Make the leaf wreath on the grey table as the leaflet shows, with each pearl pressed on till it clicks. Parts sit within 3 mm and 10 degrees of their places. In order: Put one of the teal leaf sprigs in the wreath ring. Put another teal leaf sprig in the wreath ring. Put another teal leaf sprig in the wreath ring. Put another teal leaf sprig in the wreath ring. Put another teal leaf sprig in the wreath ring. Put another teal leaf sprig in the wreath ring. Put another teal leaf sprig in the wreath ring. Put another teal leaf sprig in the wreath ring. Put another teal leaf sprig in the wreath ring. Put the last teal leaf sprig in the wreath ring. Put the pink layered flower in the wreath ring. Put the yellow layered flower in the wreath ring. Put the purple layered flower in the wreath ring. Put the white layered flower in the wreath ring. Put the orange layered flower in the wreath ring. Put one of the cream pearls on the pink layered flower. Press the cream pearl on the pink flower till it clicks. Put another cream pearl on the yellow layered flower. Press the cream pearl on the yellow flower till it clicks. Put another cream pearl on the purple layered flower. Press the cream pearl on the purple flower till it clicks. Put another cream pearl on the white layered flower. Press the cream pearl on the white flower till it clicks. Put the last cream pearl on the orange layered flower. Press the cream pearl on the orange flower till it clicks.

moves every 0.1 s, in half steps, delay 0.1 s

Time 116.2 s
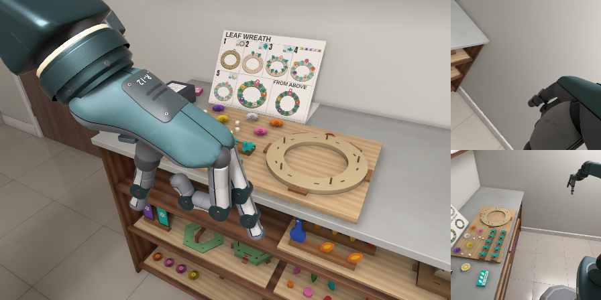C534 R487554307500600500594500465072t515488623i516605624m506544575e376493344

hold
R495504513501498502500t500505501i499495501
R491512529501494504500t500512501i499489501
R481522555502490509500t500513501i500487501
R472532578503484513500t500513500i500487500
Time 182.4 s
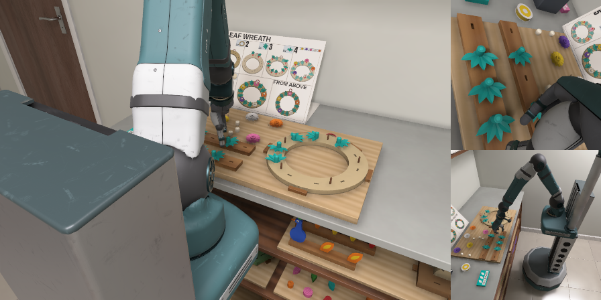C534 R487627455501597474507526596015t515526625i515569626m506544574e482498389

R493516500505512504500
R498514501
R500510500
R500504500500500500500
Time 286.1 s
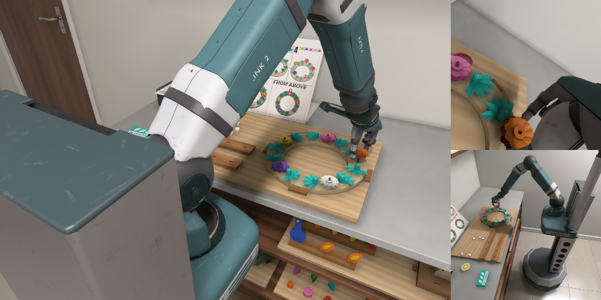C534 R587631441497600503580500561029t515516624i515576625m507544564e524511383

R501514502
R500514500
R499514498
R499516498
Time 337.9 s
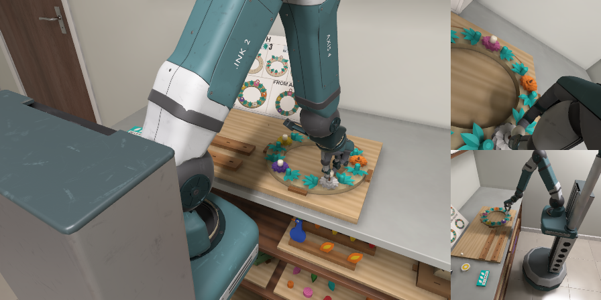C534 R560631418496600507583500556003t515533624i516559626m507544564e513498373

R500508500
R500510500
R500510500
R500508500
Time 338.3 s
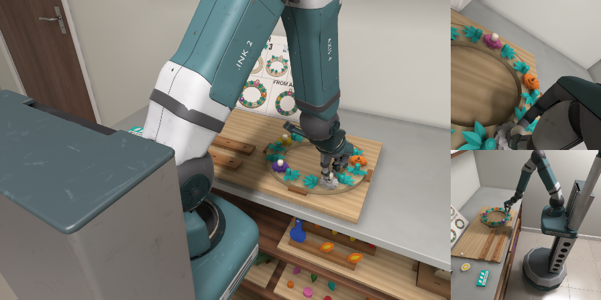C534 R560633418496600507583500556003t516533624i516559626m507544564e514500374

R500506500
hold
hold
hold
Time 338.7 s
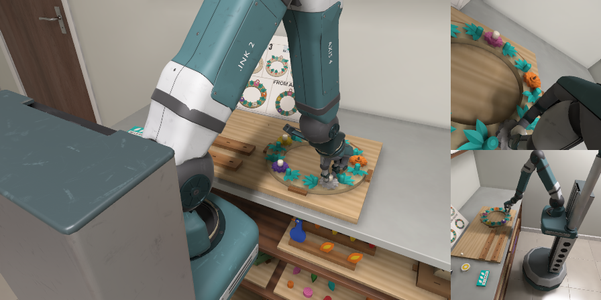C534 R560634418496600507583500556003t516533624i516559626m507544564e515500374

Rt500504499i500497499
Rt500501500i500499500
Rt500498500i500502500
Rt500496500i500504500
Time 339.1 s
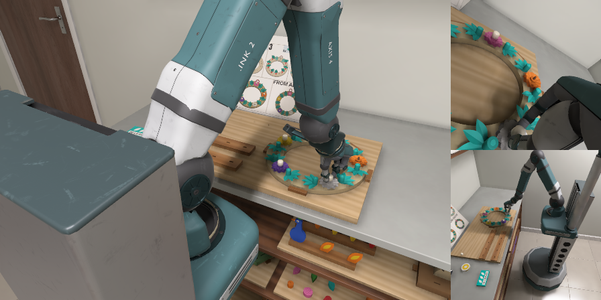C534 R560634418496600507583500556005t516533625i516560626m507544564e515500374

hold
Ri499504500m500500501
Rt499500500i500502500m500500502
Rm500499507
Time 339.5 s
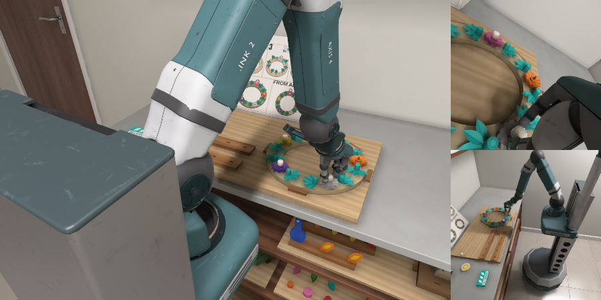C534 R560634418496600507583500556010t516529624i515564626m507544565e515500374

Ri500499500
Ri500499499m500500504
R500494500m499501503
R500486500m500500502
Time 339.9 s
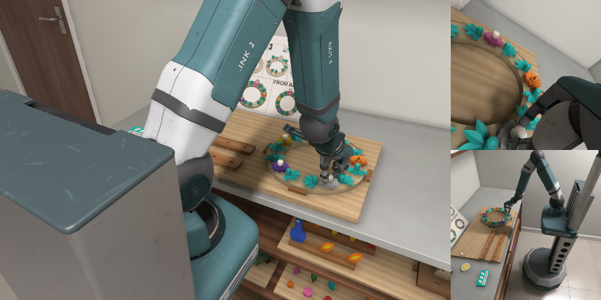C534 R560634418496600507583500556009t515530624i516564625m507543571e514500374

R500480500496494498500m500500502
R498476501488482493500m500500502
R498480501487480492500
hold
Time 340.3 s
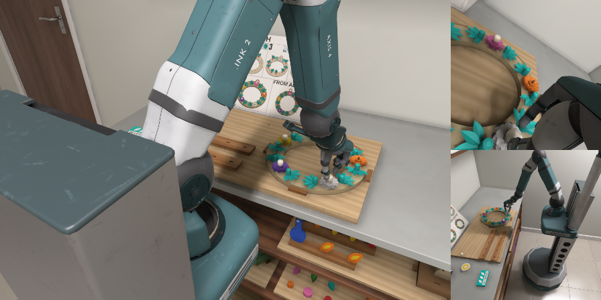C534 R560629418499600502578500562009t515530624i516564625m506543574e511497372

R500498500
R500500500500500500500
hold
Rt500505500i500497500
hold
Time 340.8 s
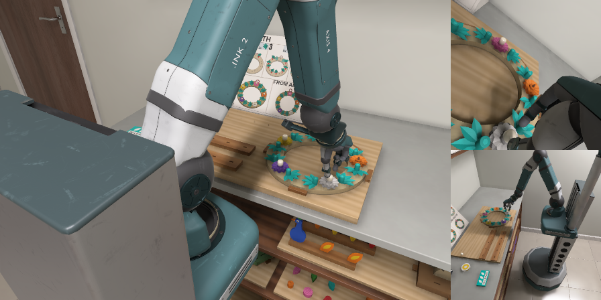C534 R560629418500600500577500564008t515531625i516564625m506543574e511497372

Rt500505500i500496500
Rt500505500i500496500
Rt500505500i500496500
Rt500505500i500496500
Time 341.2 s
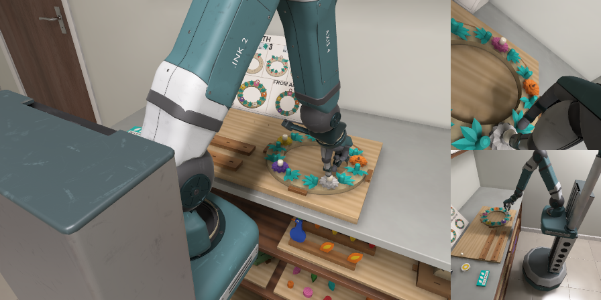C534 R560629418500600500577500564000t515537625i516559625m506544574e511497372

Rt500505500i500496500
Rt500505500i501496500
Ri501496500
Ri501496500
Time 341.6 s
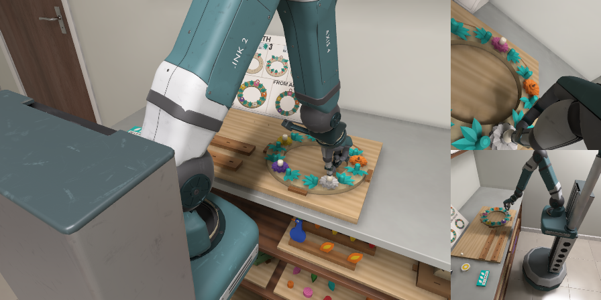C534 R560629418500600500577500564000t515542625i516555626m506544574e511497372

R500502500t500504499i500497499
Rt501514495i502487495m500500498
R500504500t501508497i501493497m500500497
Rt500505498i500496499m500500497
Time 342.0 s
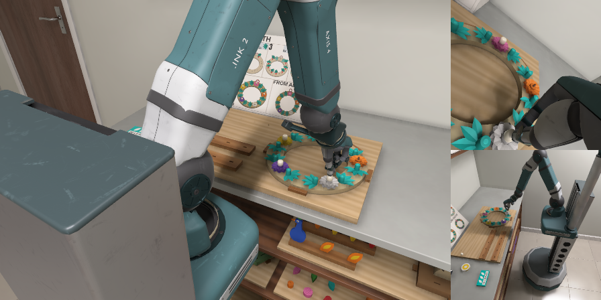C534 R560629418500600500577500564000t515543624i517553625m506544572e511497372

R500504500m500500497
Rt501504499i501497499m500500497
R501504502m500500497
R500506500
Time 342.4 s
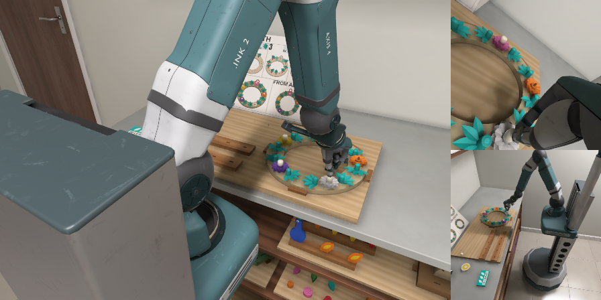C534 R560630418500600500577500564000t515543625i517554626m506544569e512498372

R500508500t500504498
R499512498
R497516499t501506498i501494498m500500501
R496522498t501507498
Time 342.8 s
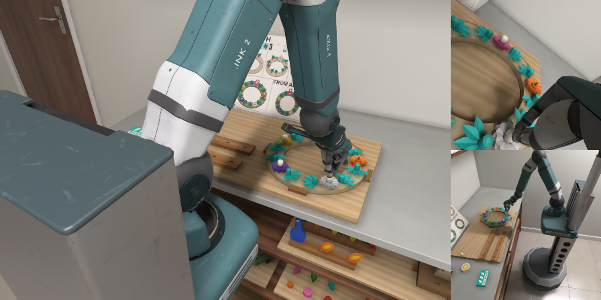C534 R560631418500600501577499564000t515543624i517554625m506544568e513498373

R496526498i500494498m500500502
R496528498i500493498
Rt501507498
R498528497
hold
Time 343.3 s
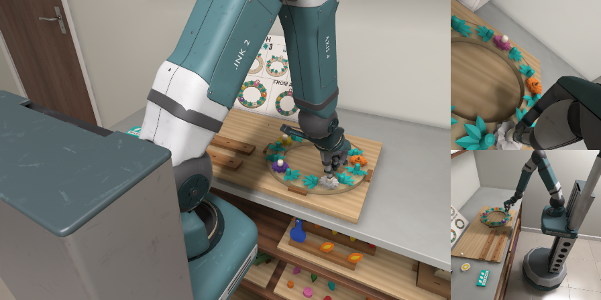C534 R560631418501600501577499564000t514543624i516554626m506544570e513499373

hold
R499516498t502505499i501495498m500500501
R497502499497498502500t501496500i500502499m500500502
R489488509498496501500t501486501i499510500m500500504
R478476524500492500500t501484501i499512500m500500502
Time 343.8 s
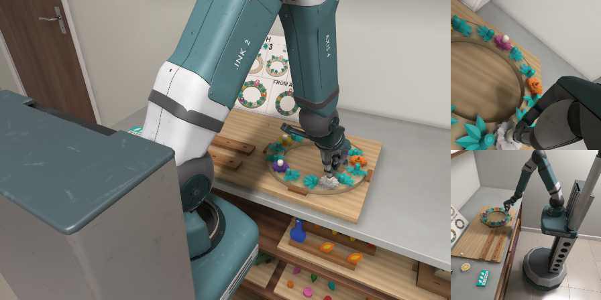C534 R559630419500600500576500565000t515540624i516557625m506544572e511498373

R462478551500486500500t500486500i499511500m500500502
R445490576501480502500
R429500596501474502500
R419500607501472502500
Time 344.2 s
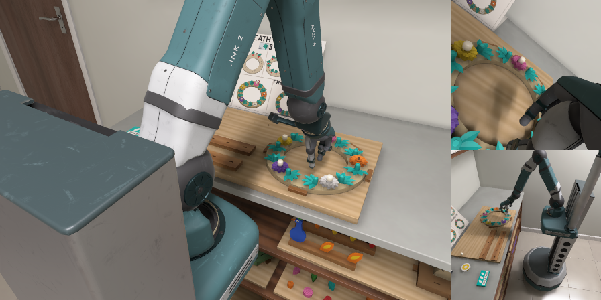C534 R549628433499600500566500575014t515526624i515567625m506544574e506497377

R414500610502472503500
R414500613502474503500
R414502613502474503500
R414500613504476502500
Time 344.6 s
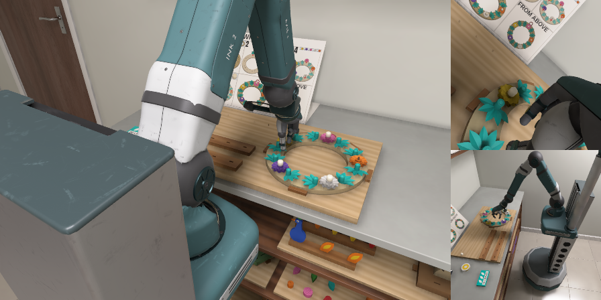C534 R532628456498600500550501587015t515526624i515568625m506544574e500501387

R413500612504478502500
R413500612502478503500
R413500612502480503500
R413500612502482503500
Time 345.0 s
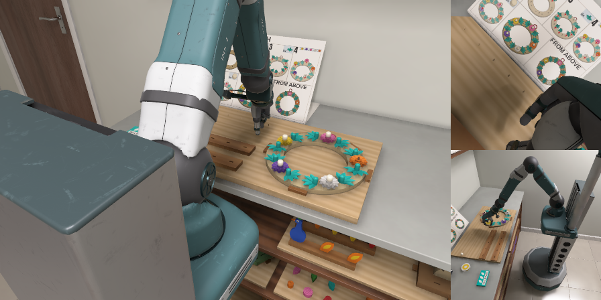C534 R515628479496600501536501593015t515526624i515568625m506544574e493506397

R413498612502482503500
R414498610504484502500
R414500610504484502500
R414500610501486502500
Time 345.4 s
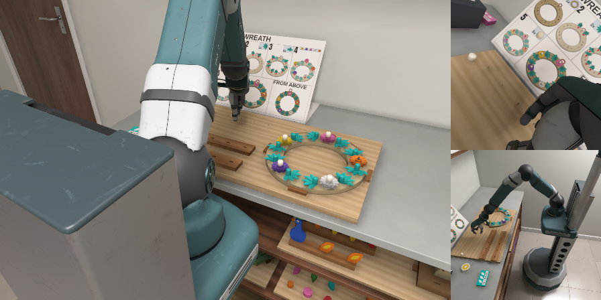C534 R498628502494600501524500597015t515526624i515568625m506544574e487516408

R416500609501488502500
R419500607502488503500
R428502595504490502500
R439508578504492502500
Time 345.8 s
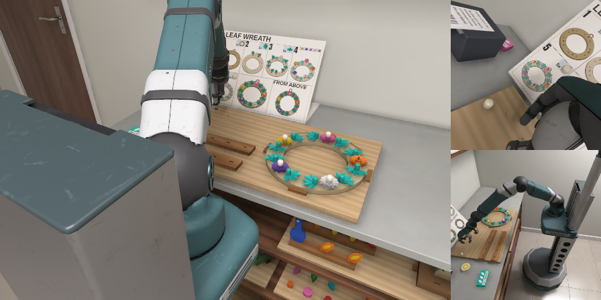C534 R480628526493600500514501599015t515526624i515568625m506544574e480531418

R459522551
R480534527501498502500
R493532512
R498522504
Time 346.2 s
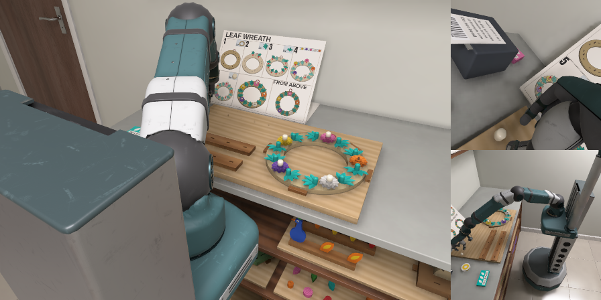C534 R476634531492600500513501599015t515526624i515568625m506544574e478542423

R500512500
hold
R500504500
R500502500
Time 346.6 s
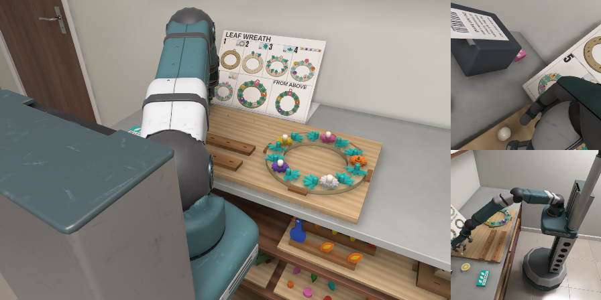C534 R476636531492600501513500599015t515526624i515568625m506544574e478543423

hold
hold
R494502499
R487506502500498500500
R485512503
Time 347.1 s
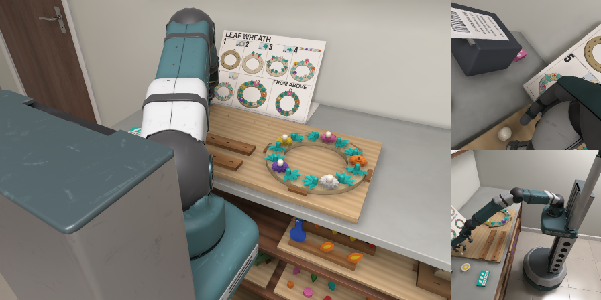C534 R475636531492600501513500599015t515526624i515568625m506544574e477543423

R489514502500498500500
R493516500
R497518499
R500516500
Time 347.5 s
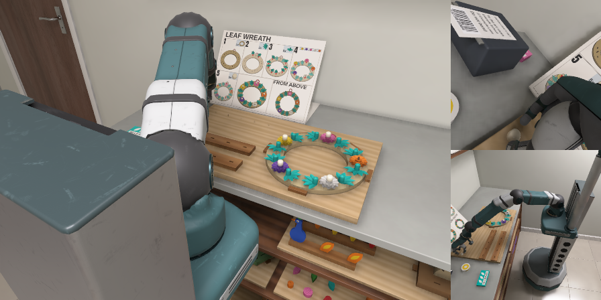C534 R473639531492600500512500599015t515526624i515568625m506544574e476546424

R500510500
R500504500
hold
hold
